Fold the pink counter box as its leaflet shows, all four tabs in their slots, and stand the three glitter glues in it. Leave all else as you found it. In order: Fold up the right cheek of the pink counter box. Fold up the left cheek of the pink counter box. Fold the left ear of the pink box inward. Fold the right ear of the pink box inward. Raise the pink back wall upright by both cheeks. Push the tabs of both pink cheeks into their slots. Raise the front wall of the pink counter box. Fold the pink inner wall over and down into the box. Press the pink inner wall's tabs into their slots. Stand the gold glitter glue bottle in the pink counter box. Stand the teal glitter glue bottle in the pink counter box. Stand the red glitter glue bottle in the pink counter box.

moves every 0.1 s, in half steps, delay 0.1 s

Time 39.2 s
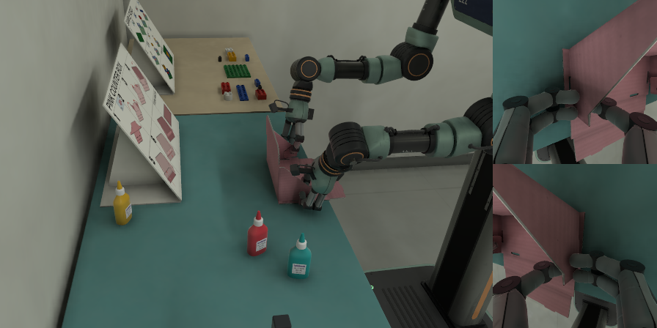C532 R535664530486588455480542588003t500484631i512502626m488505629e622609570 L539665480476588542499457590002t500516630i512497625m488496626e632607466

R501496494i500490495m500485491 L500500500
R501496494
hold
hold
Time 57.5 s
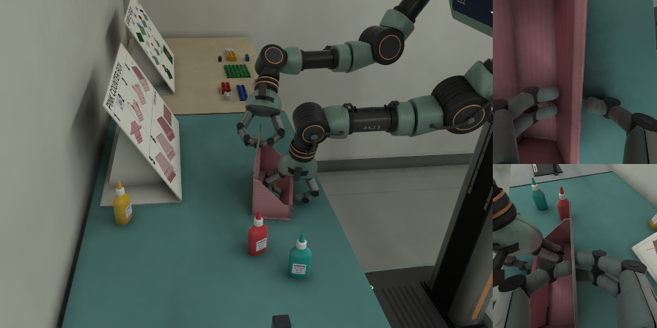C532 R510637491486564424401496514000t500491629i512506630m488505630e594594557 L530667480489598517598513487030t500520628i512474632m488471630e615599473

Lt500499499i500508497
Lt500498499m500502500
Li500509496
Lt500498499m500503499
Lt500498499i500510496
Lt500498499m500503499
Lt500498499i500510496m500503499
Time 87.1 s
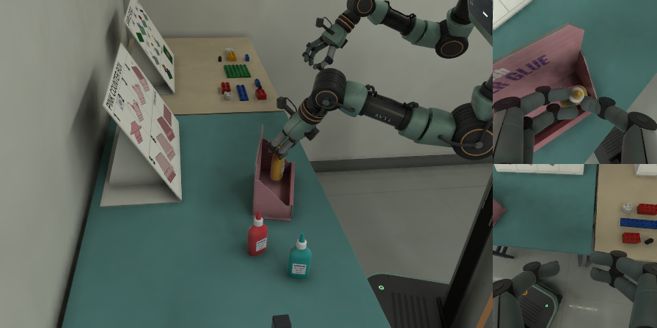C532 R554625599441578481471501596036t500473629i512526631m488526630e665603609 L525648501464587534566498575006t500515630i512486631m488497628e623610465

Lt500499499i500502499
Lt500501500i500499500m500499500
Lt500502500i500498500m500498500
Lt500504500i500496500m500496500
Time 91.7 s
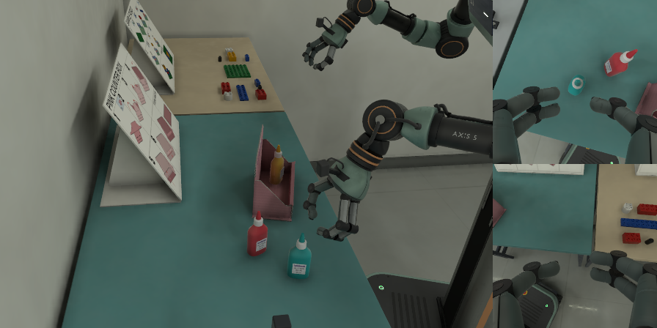C532 R554625599441578481471501596036t500473629i512526631m488526630e665603609 L536639419456588484466500594035t500527629i512474631m488474631e630575390

hold
hold
hold
hold
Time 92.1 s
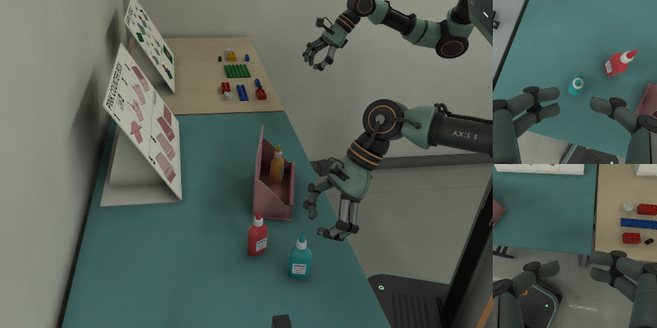C532 R554625599441578481471501596036t500473629i512526631m488526630e665603609 L536638419456588484466500594035t500527629i512474631m488474631e630574389

L503498502
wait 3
L496516502
L490534501t500499500i500501500
L482546499t500497499i500502499m500502499
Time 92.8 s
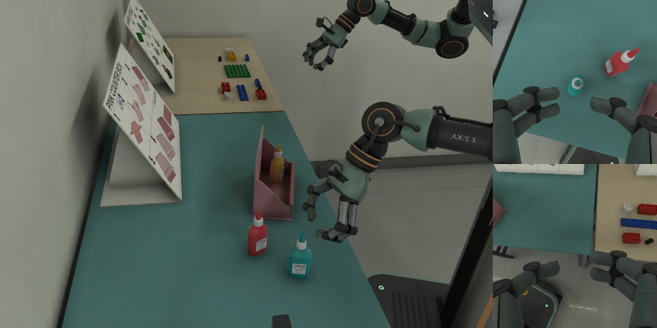C532 R554625598441578481471501596036t500473629i512526631m488526630e665603609 L535642419456588484466500594035t500527629i512474631m488474631e631580394

L478546494t500496500i500504500m500503500
L482538495t500499500i500501500m500501500
L490522497t500497499i500502499m500502499
L497510498t500501500i500501500m500501500
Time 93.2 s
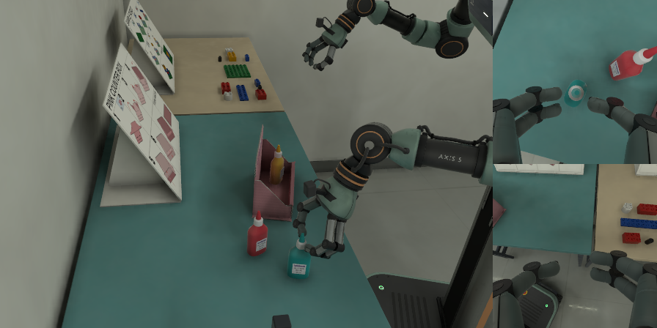C532 R554625599441578481471501596036t500473629i512526631m488526630e665603609 L531650418456588484466500594029t500524629i512477630m488477630e631589401

Lt500499500i500502500m500502500
Lt500501500i500501500m500500501
Lt500498500i500502500m500502500
Lt500496500i500505500m500505500
Lt500496501
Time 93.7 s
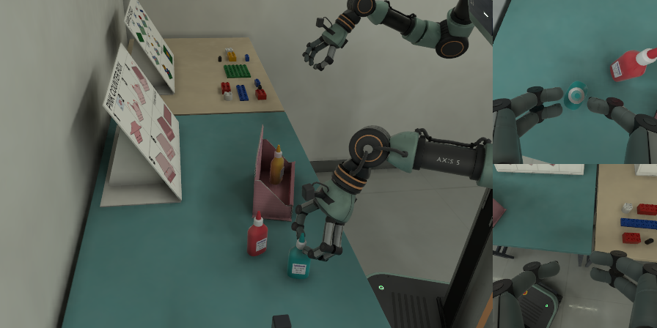C532 R554625599441578481471501596036t500473629i512526631m488526630e665603609 L530651418456588484466500594027t500523629i512479630m488478630e631589402

Lt500496500i500505500m500505500
Lt500497500i500505500m500505500
Lt500497500i500505500m500505500
Lt500497500i500505500m500505500
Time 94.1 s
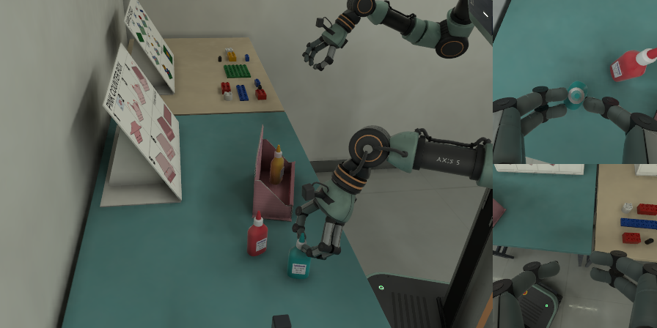C532 R554625599441578481471501596036t500473629i512526631m488526630e665603609 L530651418456588484466500594016t500518629i512485630m488485630e631589402

Lt500499500i500500501m500505500
Lt500502500i500499500m500505500
Lm500505500
Lt500501500m500505500
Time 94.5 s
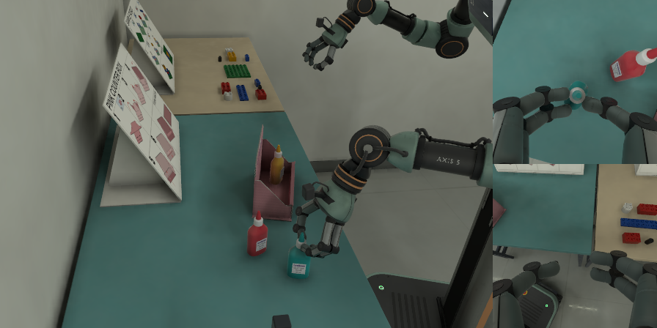C532 R554625599441578481471501596036t500473629i512526631m488526630e665603609 L530651418456588484466500594013t500518630i512486631m488490631e631589402

Lt500498500i500501500m500502500
Lt500496499i500503499m500500499
Lt500494497i500505498m500501498
Lt500493497i500505498m500503498
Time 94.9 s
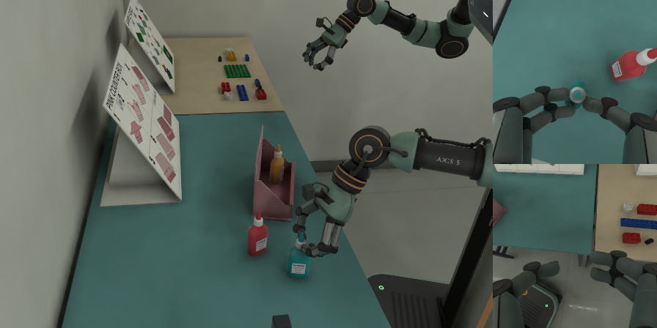C532 R554625599441578481471501596036t500473629i512526631m488526630e665603609 L530651418456588484466500594010t500517630i512486631m488493630e631589402

hold
L502496501i500506498
L503486499
L502474501i500507497m500501500
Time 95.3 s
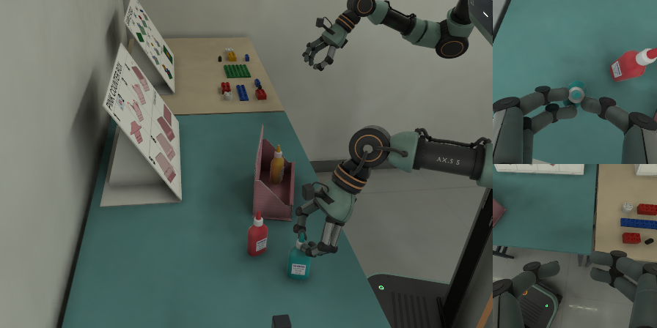C532 R554625599441578481471501596036t500473629i512526631m488526630e665603609 L530650418456588484466500594007t500515630i512486631m488496628e631589401

L502466517t500494497
L501462538500502500500
L499464562500512500500
L500466581501524498500
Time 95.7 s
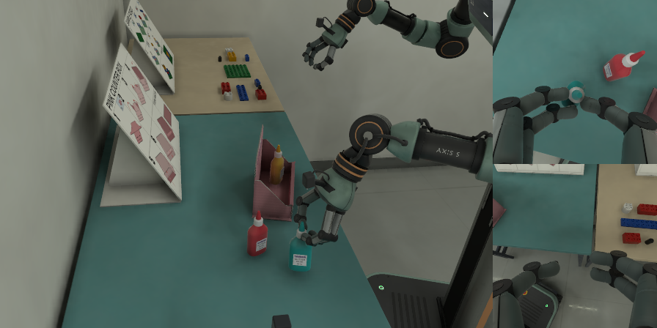C532 R554625598441578482471501596036t500473629i512526631m488526630e665603609 L530644423456588485467500594006t500515630i512486631m488497628e630590403

L498470591501532498500
L497474593501538498500
L497478593501540498500
L498480591501540498500
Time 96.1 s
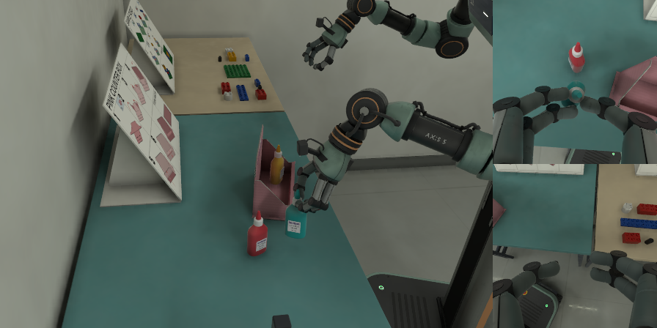C532 R554625599441578481471501596036t500473629i512526631m488526630e665603609 L529638442454589496491500600006t500515630i512486631m488497628e628600416

L499482594501540498500
L498484591501540498500
L497486593501540498500
L497488593501540498500
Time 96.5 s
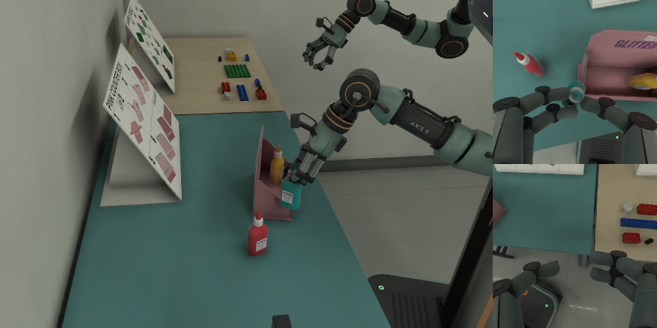C532 R554625599441578482471501596036t500473629i512526631m488526630e665603609 L528635462457590509520499598006t500515630i512486631m488497628e625607434

L497494593502538497500
L498500589502538497500
L499508571501532498500
L500512544500522500500
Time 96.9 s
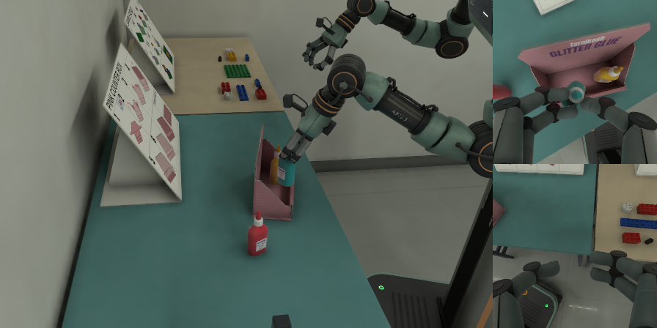C532 R554625599441578481471501596036t500473629i512526631m488526630e665603609 L528635482463590522546498589006t500515630i512486631m488497628e622610452

L502508520
L502502504
hold
hold
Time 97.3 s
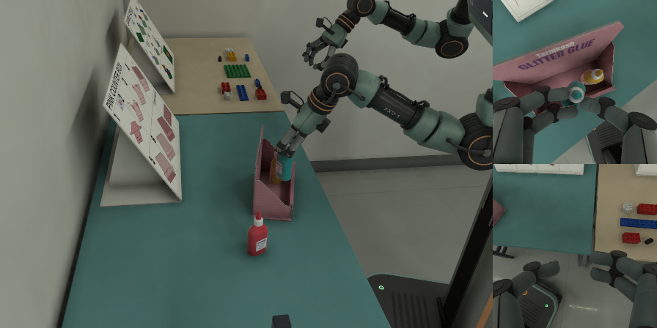C532 R555625599441578481471501596036t500473629i512526631m488526630e665603609 L527636486464590524552498585006t500515630i512486631m488497628e622610455

hold
L503498499500502500500t500495497i500508496m500501500
L497504501
L490516501
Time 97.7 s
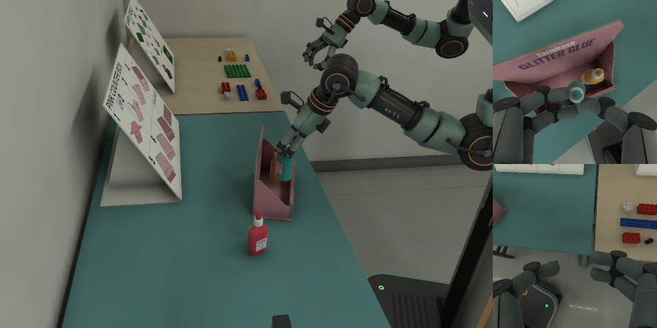C532 R554625599441578481471501596036t500473629i512526631m488526630e665603609 L527637486464590524553498585006t500515630i512486631m488497628e621610455

L486528501
L487538502
L492540502
L496538500
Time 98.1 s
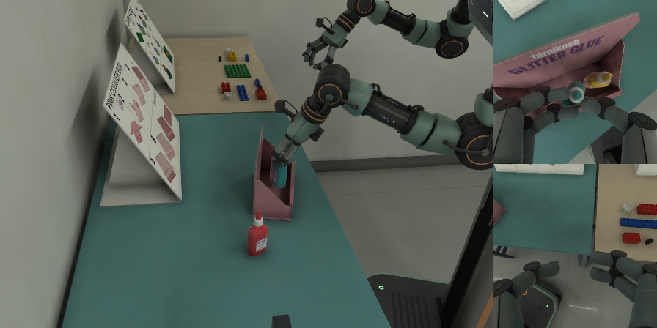C532 R554625599441578481471501596036t500473629i512526631m488526630e665603609 L524645486465590524553498585006t500515630i512486631m488498628e621610456

L499530497
L502522497
L503512499t500497499i500504498
Lt500500499i500501500
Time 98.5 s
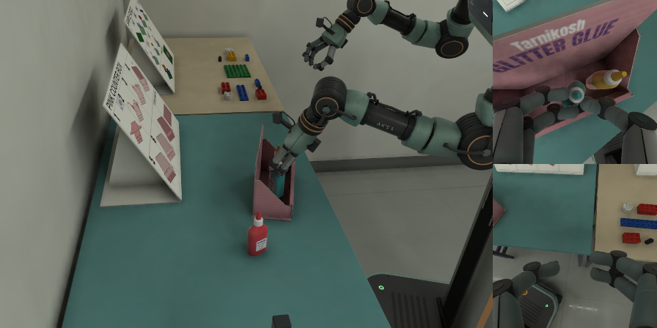C532 R555625599441578481471501596036t500473629i512526631m488526630e665603609 L524649486464590524553498585006t500515630i512486631m488498628e621610455

Lt500502500i500498500m500498500
Lt500503500i500497500m500497500
Lt500504500i500495500m500495500
Lt500507500i500492500m500487501
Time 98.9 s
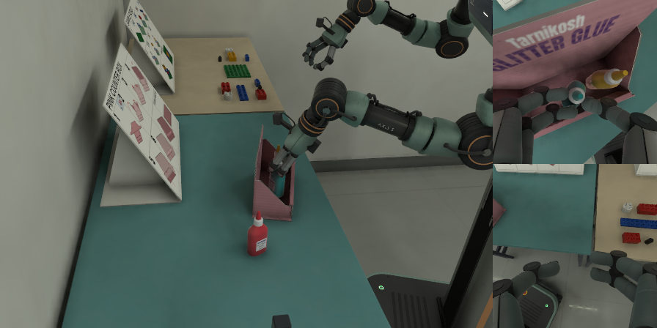C532 R554625599441578481471501596036t500473629i512526631m488526630e665603609 L524650486464590524553498585012t500518630i512483631m488495628e622610456

Lt500505500m500485502
hold
Lm500493501
Lt500499500
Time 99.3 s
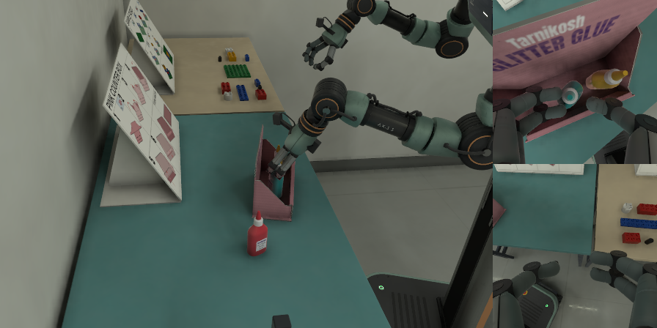C532 R555625599441578481471501596036t500473629i512526631m488526630e665603609 L524650486464590524553498585027t500523630i512477631m488481630e622610456

Li500500499
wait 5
L502498497
hold
hold
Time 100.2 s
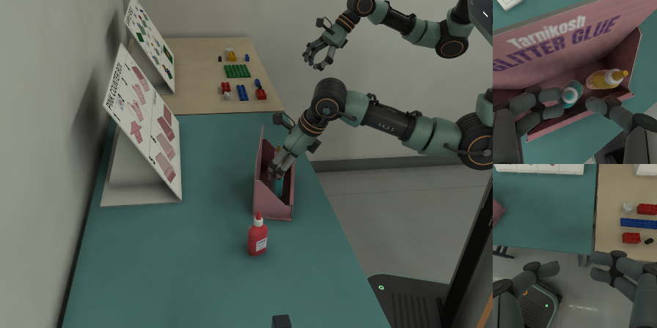C532 R554625599441578481471501596036t500473629i512526631m488526630e665603609 L524650486464590524553498585026t500522630i512477630m488479630e622610455

Li500502500
hold
Lt500503500i500499500m500497500
L504486498
L505472496t500505500i500497500m500496500
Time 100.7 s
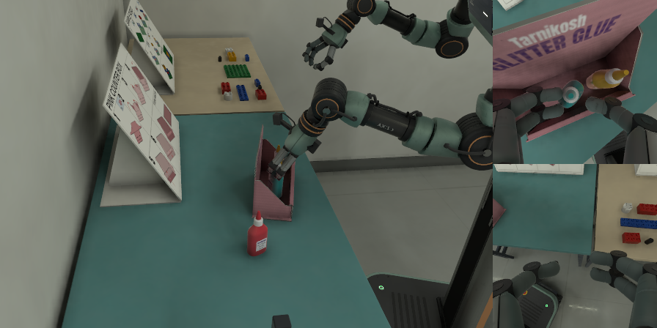C532 R554625599441578481471501596036t500473629i512526631m488526630e665603609 L524650486464590524553498585028t500523630i512477630m488478630e622610455

L508456493i500497500m500497500
L510444490i500498500
L508452477
L502468464500498500500
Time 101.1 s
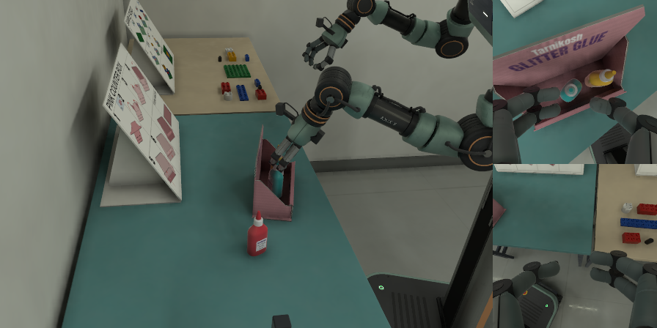C532 R554625599441578481471501596036t500473629i512526631m488526630e665603609 L526640484464590524553498585035t500527630i512474631m488475630e621610452

L495480444500488500500
L489486427501474503500
L489492420500466504500
L487496419500462504500
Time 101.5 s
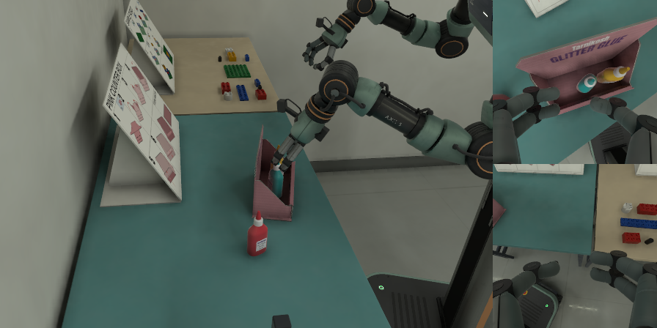C532 R554625599441578481471501596036t500473629i512526631m488526630e665603609 L524637472460590519542499591035t500527630i512474631m488474630e620608438

L487500419500460504500
L484502419500460504500
L484504419499460506500
L486504420499462506500
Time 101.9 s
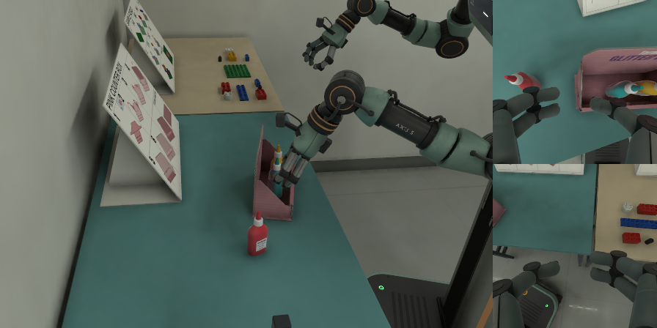C532 R555625599441578481471501596036t500473629i512526631m488526630e665603609 L520637455454589507515499599035t500527630i512474631m488474630e621604425

L484504419500460504500
L485504422500462504500
L487504437500470504500
L493502457498478503500
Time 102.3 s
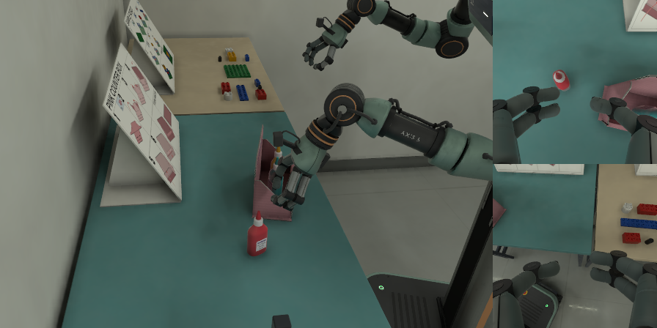C532 R554625599441578481471501596036t500473629i512526631m488526630e665603609 L517638438451587494487500599035t500527630i512474631m488474630e620599417

L498500480
hold
L503498499500500500500
hold
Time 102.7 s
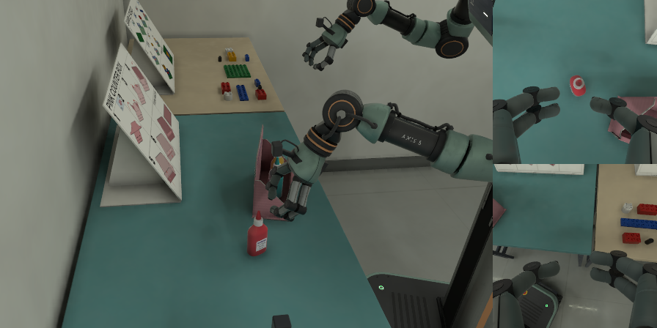C532 R554625599441578481471501596036t500473629i512526631m488526630e665603609 L516639434451587490480500598035t500527630i512474631m488474630e620599416

hold
L495516504
L488534505t500498500
L480546502t500496499i500502500m500502500
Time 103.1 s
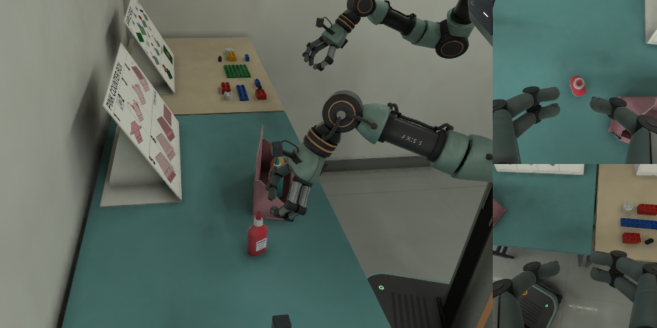C532 R555625598441578481471501596036t500473629i512526631m488526630e665603609 L515641434451587490480500598035t500527630i512474631m488474630e620600419

L476546498t500496500i500503500m500503500
L480536495t500499500i500501500m500501500
L488522497t500498499i500502499m500502499
Lt500501500i500501500m500501500
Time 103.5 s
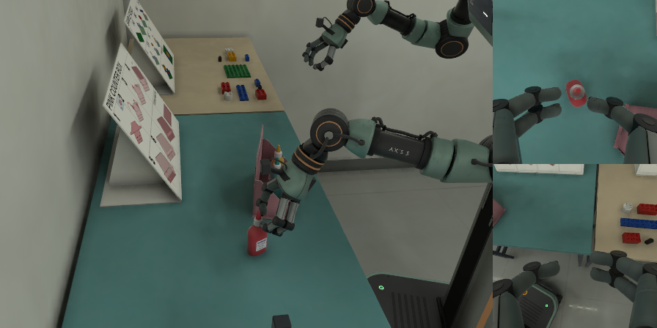C532 R554625599441578481471501596036t500473629i512526631m488526630e665603609 L510650434451587490480500598030t500524629i512476631m488476630e617602424

Lt500499499i500502499m500502499
L503498499t500500501i500501501m500501501
Lt500499500i500501500m500501500
Lt500498501i500503501m500502501
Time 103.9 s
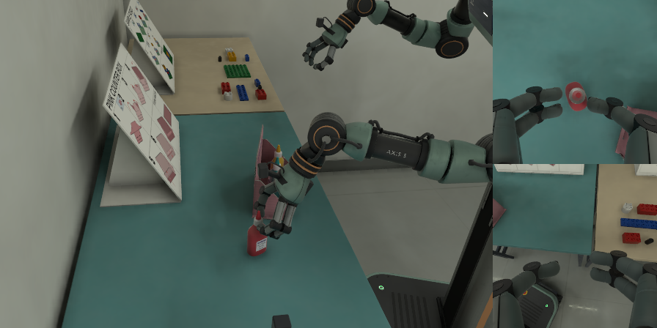C532 R555625599441578481471501596036t500473629i512526631m488526630e665603609 L510651434451587490480500598028t500523629i512478630m488478630e617602424

Lt500496500i500505500m500505500
Lt500496500i500505500
Lt500496500i500505500m500505500
Li500505500m500505500
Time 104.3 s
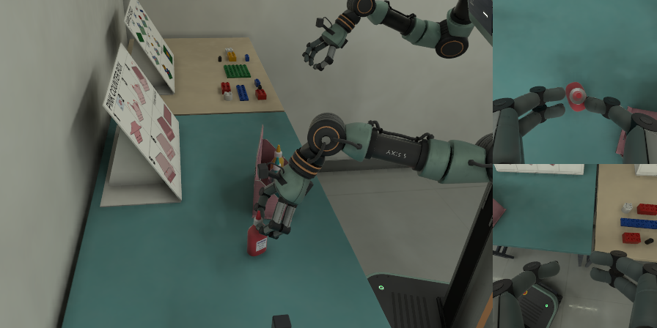C532 R554625599441578481471501596036t500473629i512526631m488526630e665603609 L510651434451587490480500598020t500519629i512482631m488482630e617602424

Lt500497500i500505500m500505500
Lt500497500i500505500m500505500
Lt500501500i500501500m500505500
Li500500499m500505500
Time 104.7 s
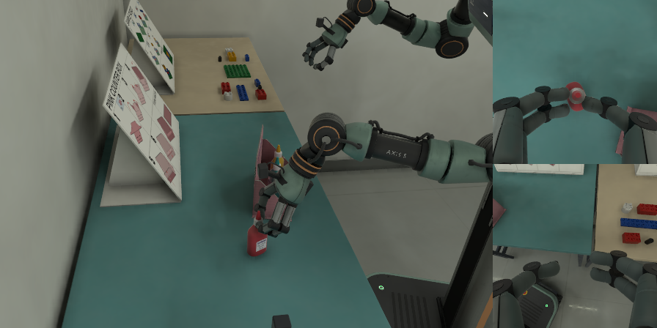C532 R554625599441578481471501596036t500473629i512526631m488526630e665603609 L510651434451587490480500598012t500517630i512486631m488488631e617602424

Lm500505500
Lm500505500
Lt500498500i500501500m500500499
Lt500496498i500503499m500501499
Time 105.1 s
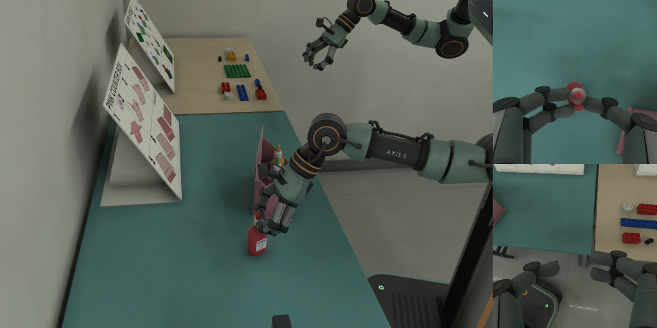C532 R554625599441578481471501596036t500473629i512526631m488526630e665603609 L510651434451587490480500598011t500518630i512486630m488494631e617602424

Lt500494497i500504498m500502498
hold
L502496501t500495498i500505498
L502486501
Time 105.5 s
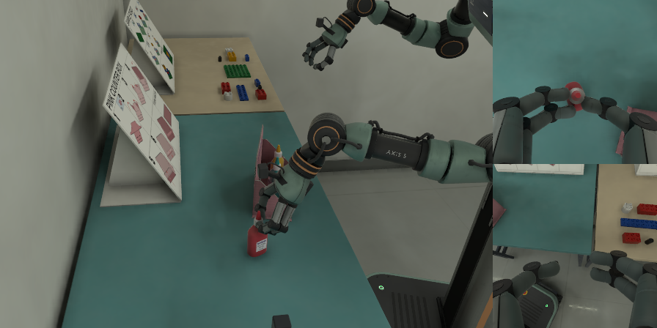C532 R554625599441578481471501596036t500473629i512526631m488526630e665603609 L510651434451587490480500598008t500516629i512486630m488495629e617602424

L502472501t500495498m500501500
L507458504i500506498
L513446514500502500500t500495498m500501500
L528442532501514498500t500495497i500507497m500501500
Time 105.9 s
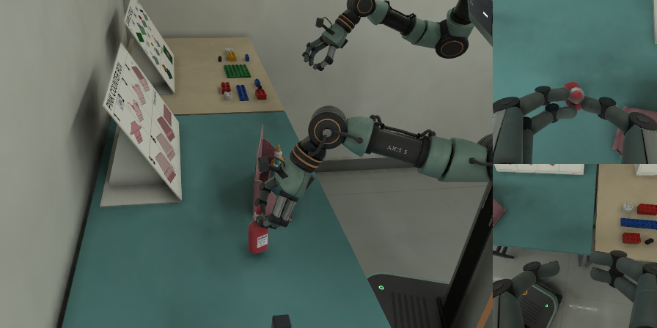C532 R554625599441578481471501596036t500473629i512526631m488526630e665603609 L511645435451587490480500598007t500515630i512486631m488496629e617601422

L542442552501526498500t500494497m500502500
L552454567499534497500i500508497
L552466574500536496500
L551480580502536497500
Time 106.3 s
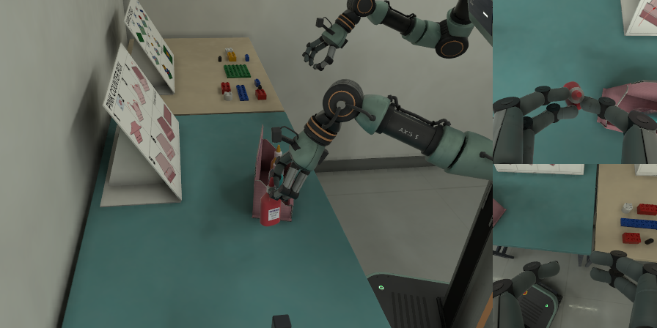C532 R555625599441578481471501596036t500473629i512526631m488526630e665603609 L519634446451587499499500600006t500515630i512486631m488497629e621602421

L548488585502536497500
L536502585502536497500
L525512586502536497500
L503518564502528497500
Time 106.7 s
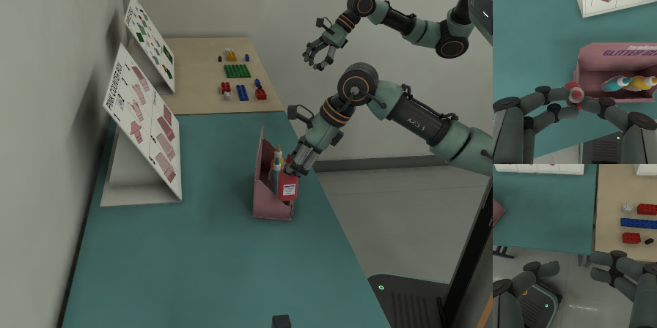C532 R555625599441578481471501596036t500473629i512526631m488526630e665603609 L528633464455588513525499597006t500515630i512486631m488498629e625608434

L486518536501518498500
L487512515501510498500
hold
L501498498
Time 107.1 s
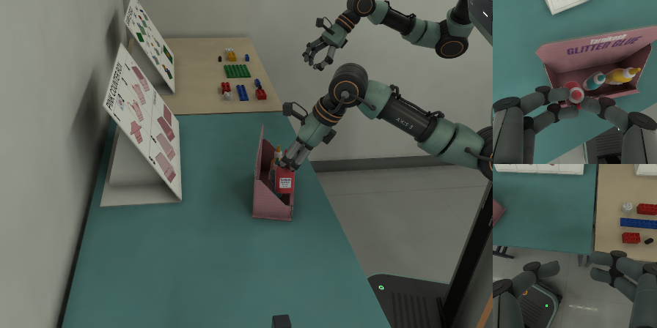C532 R554625599441578481471501596036t500473629i512526631m488526630e665603609 L526637472458589518537498593006t500515630i512486631m488498629e623609440

hold
L501500498
L494508499
L486522501
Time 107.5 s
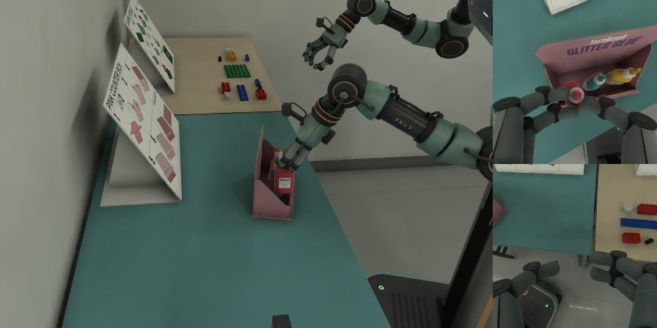C532 R555625599441578481471501596036t500473629i512526631m488526630e665603609 L526637472458589518536498593006t500515630i512486631m488498629e623609439

L486534501
L488540500
L494538499501502503500
L498534499
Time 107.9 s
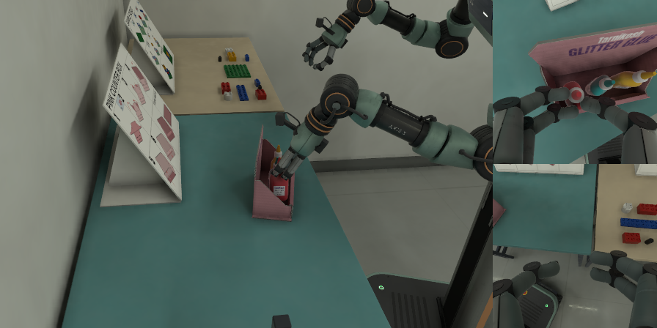C532 R554625599441578481471501596036t500473629i512526631m488526630e665603609 L522645472458589519537498593006t500515630i512486631m488498629e623609442

L503524499
L503518499t500496498i500506497
Lt500499499i500502499
L503502499t500501500i500499500m500499500
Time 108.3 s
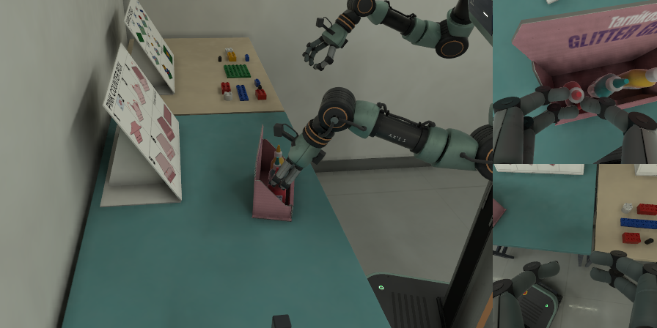C532 R555625599441578481471501596036t500473629i512526631m488526630e665603609 L522649472457588519537498593006t500515630i512486631m488498629e624609442

Lt500502500i500498500m500498500
Lt500504500i500496500m500496500
Lt500505500i500495500m500495500
Lt500507500i500492500m500484502
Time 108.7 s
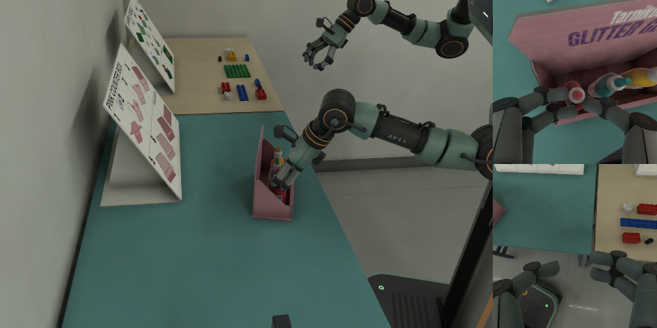C532 R554625599441578481471501596036t500473629i512526631m488526630e665603609 L522650472458589519537498593012t500518630i512483631m488495628e624609442

Lt500503500i500496500
Lm500487502
Li500500499
Lm500498500
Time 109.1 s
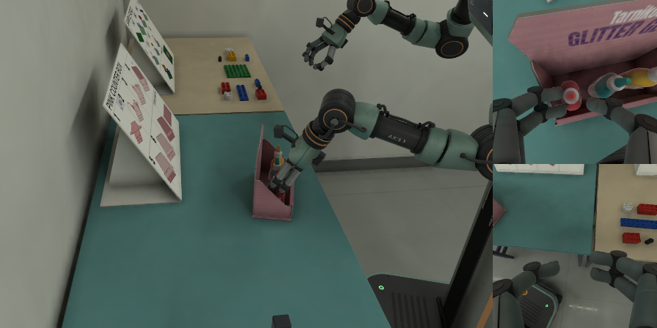C532 R554625599441578481471501596036t500473629i512526631m488526630e665603609 L522650472458589519537498593026t500523630i512478631m488480631e624609442

hold
hold
Lt500500499
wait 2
L504486498t500503500i500497500m500497500
L506472497t500505500i500496500m500495500
